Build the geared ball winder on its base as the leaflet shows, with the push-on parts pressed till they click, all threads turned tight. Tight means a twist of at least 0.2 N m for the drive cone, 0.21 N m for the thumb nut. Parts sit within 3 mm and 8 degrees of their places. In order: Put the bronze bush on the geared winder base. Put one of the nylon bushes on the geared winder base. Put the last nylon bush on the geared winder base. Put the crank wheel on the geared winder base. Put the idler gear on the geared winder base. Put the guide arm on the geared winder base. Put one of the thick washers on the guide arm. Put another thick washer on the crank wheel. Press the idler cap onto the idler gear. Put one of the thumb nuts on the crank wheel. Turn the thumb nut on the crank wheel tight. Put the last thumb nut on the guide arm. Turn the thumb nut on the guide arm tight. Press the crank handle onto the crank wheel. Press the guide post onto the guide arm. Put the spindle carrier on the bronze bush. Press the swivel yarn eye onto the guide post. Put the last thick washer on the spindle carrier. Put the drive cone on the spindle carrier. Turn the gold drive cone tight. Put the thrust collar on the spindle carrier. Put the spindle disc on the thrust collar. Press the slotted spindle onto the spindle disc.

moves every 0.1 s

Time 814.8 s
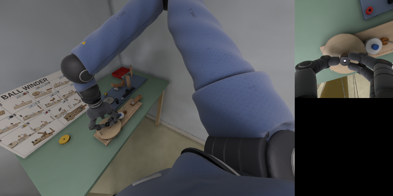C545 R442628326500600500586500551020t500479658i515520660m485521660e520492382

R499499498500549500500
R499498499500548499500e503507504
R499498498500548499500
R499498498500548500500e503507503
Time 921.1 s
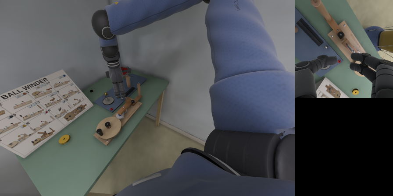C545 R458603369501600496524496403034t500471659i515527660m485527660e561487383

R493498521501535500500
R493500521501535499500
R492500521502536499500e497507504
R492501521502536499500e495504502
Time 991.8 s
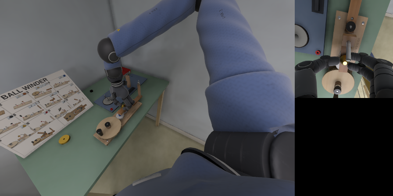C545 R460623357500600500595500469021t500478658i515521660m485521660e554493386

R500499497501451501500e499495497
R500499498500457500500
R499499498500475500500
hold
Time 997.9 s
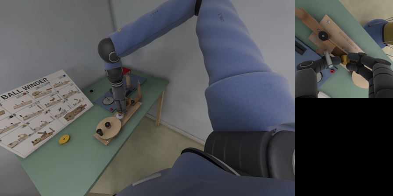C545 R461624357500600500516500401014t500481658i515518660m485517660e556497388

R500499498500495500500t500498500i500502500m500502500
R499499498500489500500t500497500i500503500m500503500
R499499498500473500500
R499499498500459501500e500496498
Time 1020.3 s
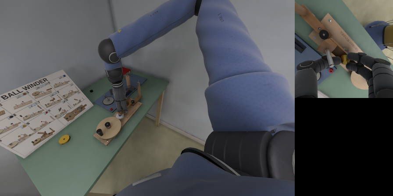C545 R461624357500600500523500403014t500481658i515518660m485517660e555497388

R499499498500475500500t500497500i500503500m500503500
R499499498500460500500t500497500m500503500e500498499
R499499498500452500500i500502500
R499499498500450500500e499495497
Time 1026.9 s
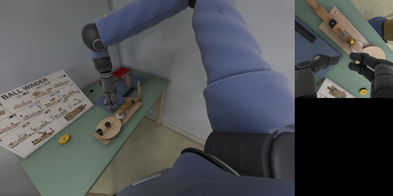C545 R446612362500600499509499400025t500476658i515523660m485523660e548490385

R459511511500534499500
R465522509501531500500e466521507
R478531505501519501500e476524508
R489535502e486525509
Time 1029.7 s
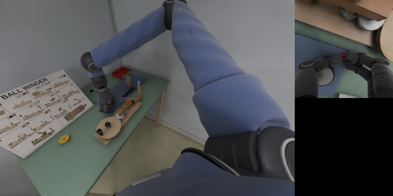C545 R433639365500600500474500403009t500483659i515516661m485513660e529510392

Rm500495500
Rm500495500
Rt500503499i500498499m500500499
Rt500504500i500497500m500498500
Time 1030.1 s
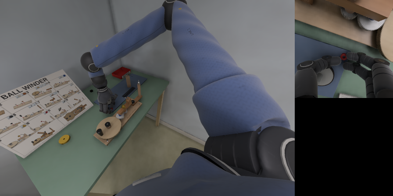C545 R433639365500600500474500403008t500481659i515516660m485508660e529510392

Rt500506500i500495500
Rt500501500i500499500m500499500
Rt500501498i500498498m500499499
hold
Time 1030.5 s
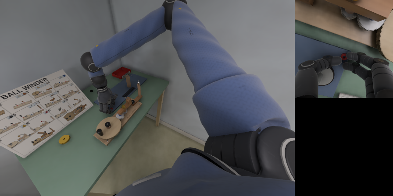C545 R433639365500600500474500403006t500483659i515516661m485507660e529510392

Rt500503498i500496498m500498499
hold
hold
R500493499
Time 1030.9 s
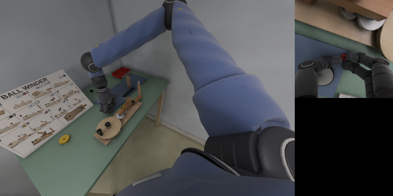C545 R433639365500600500474500403005t500483658i515516661m485505659e529510392

R501486498500499499500
R504479497500492496500e494481492
R509475496499483492500
R515471493499475488500
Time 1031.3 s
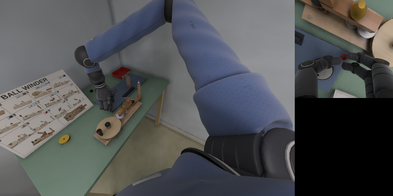C545 R436632365505600499486500401005t500483658i515516661m485505659e527503389

R522469491500471486500
R528465489502469485500
R532464487503469485500e480456472
R531466487505469485500e478456469
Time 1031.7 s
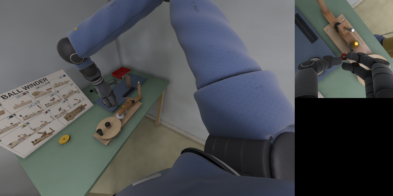C545 R449617360525596510534501406004t500483658i515516661m485505659e521486379

R527470488506469485500e476460468
R522476489508468486500e473466468
R517481491509468487500e471468466
R512486492511469489500e465458451
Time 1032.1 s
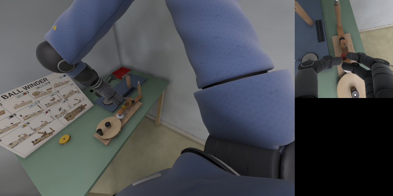C545 R458607358532588535573501432004t500484658i515516661m485505659e511470366

R509490493511471490500e462451437
R505494495507482494500e474467454
R502497497
R500499501500499500500
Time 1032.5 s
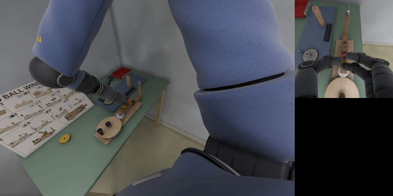C545 R461605358529582549586500449004t500484658i515516661m485505659e501456349

hold
hold
hold
hold
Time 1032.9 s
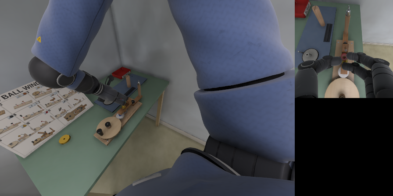C545 R460605357529582549586500449004t500484658i515516661m485505659e501456348

R500499498
hold
hold
hold
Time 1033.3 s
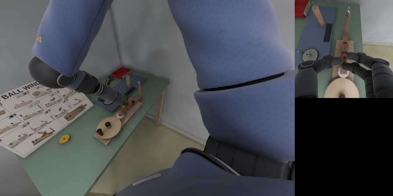C545 R460605357529582549586500449004t500484658i515516661m485505659e501456348

R504500503500501499500e501494495
R509501507499501498500e500489487
R509503507499501498500e500494493
R506505506499501498500e499503503
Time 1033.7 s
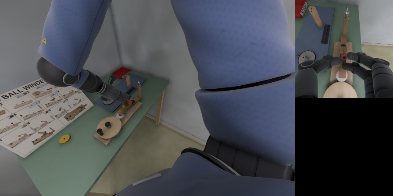C545 R464607360532582548585497448004t500484658i515516661m485505659e500453345

R503506504
R501504502
R500502501
R501501500
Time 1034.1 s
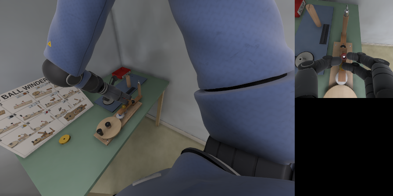C545 R464609361533582547585496448005t500483658i515516661m485505659e500455346

R501501500
R500500499
hold
hold
R502503501
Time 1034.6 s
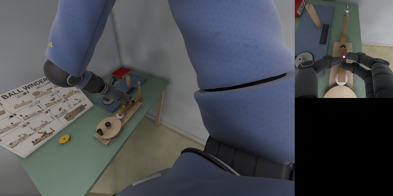C545 R465609362533582547585496448005t500483659i515516661m485505659e500455347

R503509505
R505513507
R505514508
R504512506
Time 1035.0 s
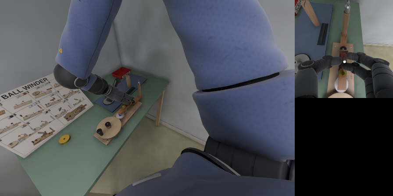C545 R467615365533582547585496448005t500483659i515516661m485505659e499459351

R503508504
R502503501
hold
R500500499
hold
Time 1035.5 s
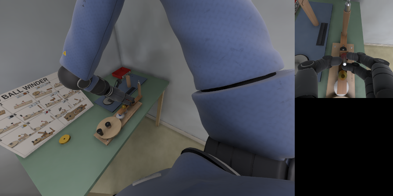C545 R467617366533582547585496448005t500483659i515516660m485505659e499461352

Rt500502500
R500499499t500501500i500499499
Rt500499500i500501500m500501500
Rt500498500i500502500m500503500
Rt500496500i500504500m500504500
R499498498t500495500i500505500m500505500
R499498498t500497500i500502500m500506500
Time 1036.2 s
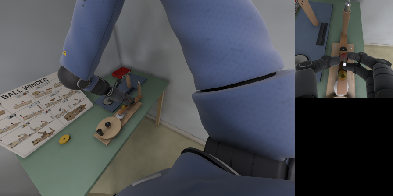C545 R467617366533582547585496448013t500479659i515520660m485509659e499461352

Rt500501500i500499500m500509501
Rt500502500m500508501
R499498498t500501500i500500499m500507501
R498493495t500499500i500501500e500496496
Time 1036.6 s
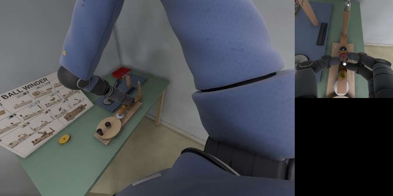C545 R467616366533582547585496448016t500480659i515519660m485518660e499461352

R496487492e501491492
R493480488e503487488
R491475485499500501500e508485487
R488469485495497503500
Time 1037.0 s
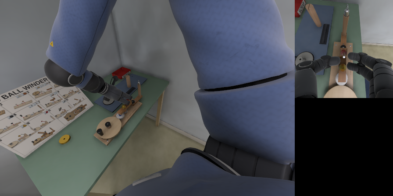C545 R464608361531583547586497448018t500479659i515519660m485519660e501455347

R484467490490493506500
R472477509486491508500
R458490528484490509500e544512531
R449499539483489509500e532522535
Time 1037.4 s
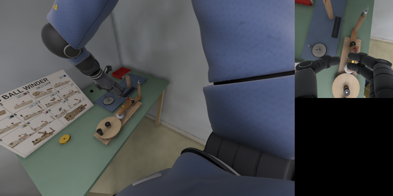C545 R450600367516593532592497461018t500479659i515519660m485519660e518452353

R446500541483489508500e522527534
R448501540483489508500e513531533
R451506538483489508500e504534531
R460521532485490507500
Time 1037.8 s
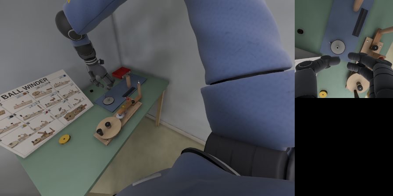C545 R429602382504600508597498476018t500479659i515519660m485519660e523463364

R472537522488492505500
R485544511494495503500e495549535
R495542503e499545530
R500536499e498533521
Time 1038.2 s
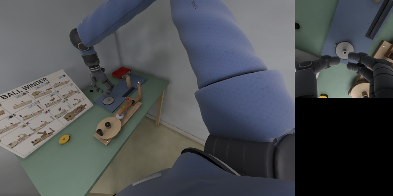C545 R423620386501600500598499482018t500479659i515519660m485519660e520481376

R501528498e496522512
R500519498e496515508
R500514498e497511505
hold
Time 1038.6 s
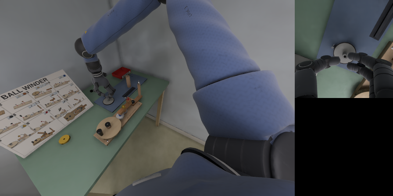C545 R423628387500600501598500482018t500479659i515519660m485519660e519487380

hold
hold
hold
hold
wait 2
